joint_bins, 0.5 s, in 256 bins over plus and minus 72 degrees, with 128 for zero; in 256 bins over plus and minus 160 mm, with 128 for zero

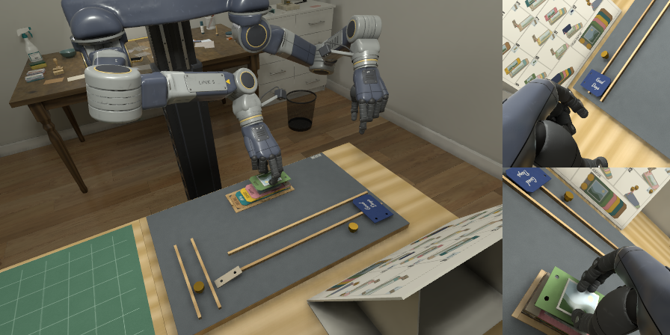R joints -3 92 -105 99 54 -85 108, 418 81 78, -1 -1 -100, 100 0 -1, 25, tips 14 31 124, 23 66 124, 7 75 126, -10 42 56, -22 41 51. L joints 82 65 -64 106 78 -84 -11, 445 343 163, 0 0 -100, -90 43 0, 35, tips 15 -12 124, 15 -81 125, 6 -43 74, -10 -40 66, -22 -39 59. Torso joints 527. Base. Camera 955 -198 571, -73 31 -61, 44 90 -6

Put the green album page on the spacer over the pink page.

128 126 126 132 121 127 137 27 128 128 128 128 128 128 128 128 128 128 128 128 128 128 128 128 128 128 128 128 128 128 95 128 128 128 128 128 128 128 128 128 128 128 128 128 128 128 128 128 128 128
